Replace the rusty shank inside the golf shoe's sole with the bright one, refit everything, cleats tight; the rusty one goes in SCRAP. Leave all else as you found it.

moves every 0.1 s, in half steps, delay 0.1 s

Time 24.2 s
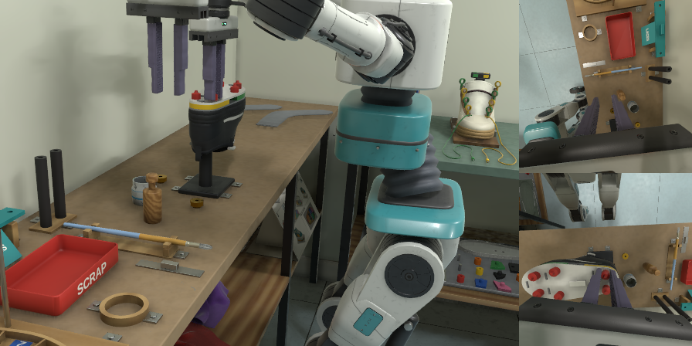C519 R475566566500600500466500406020e511504632 L461550499500600500404500526030e508508446

R500500502500430500509
R500500502500476500500
hold
hold
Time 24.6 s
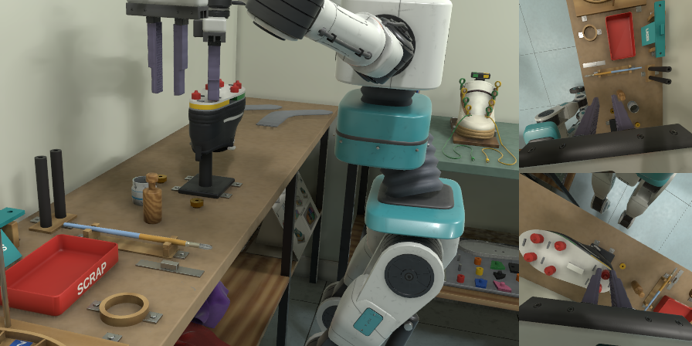C519 R475566567500600500508500400024e510506633 L461550499500600500404500526030e508508446

R500500500500500500500
R500500498500508500500
R500500498500550500500
R500500500500594500500
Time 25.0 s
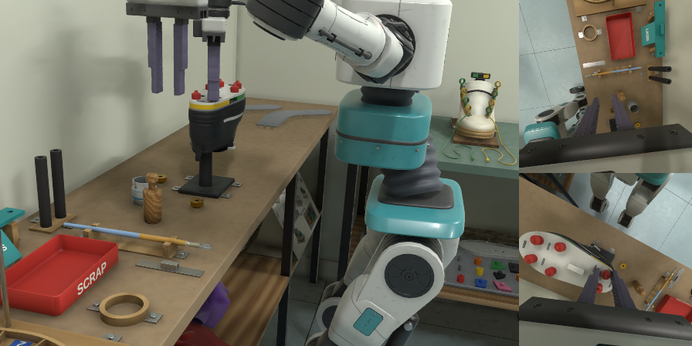C519 R475566567500600500501500400029e510506633 L461550500500600500404500526030e508508446

R500500500500616500500e507476496
R500500500500620500500
R500500500500620500500
R500500500500618500500
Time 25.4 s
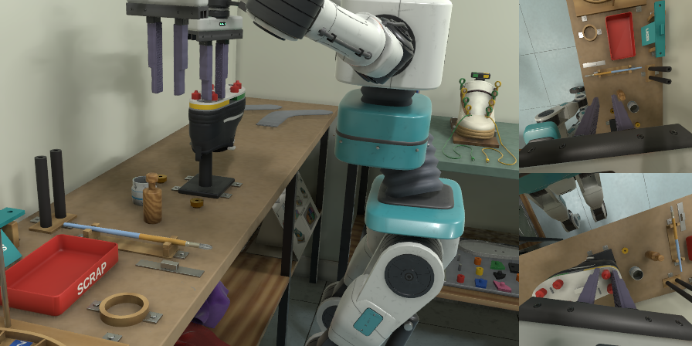C519 R475566567500600500425500434029e512502632 L461550499500600500404500526030e508508446

R500500500500618500500
R500500500500620500500
R500498500500620500500
R500500500500620500500e511474493
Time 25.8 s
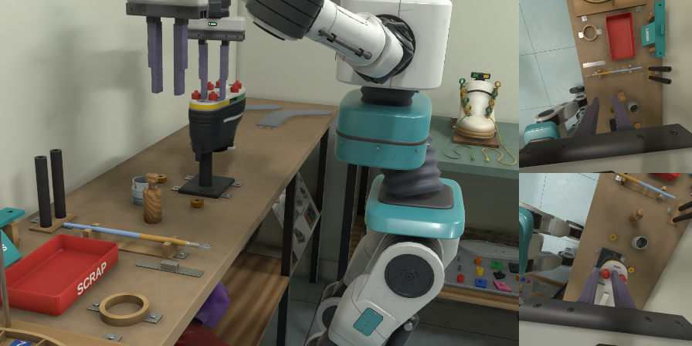C519 R475566567500600500402500517029e513498631 L461550500500600500404500526030e508508446

R500500500500618500500
R500500500500618502500
R500500500500620502500
R500500500500620500500
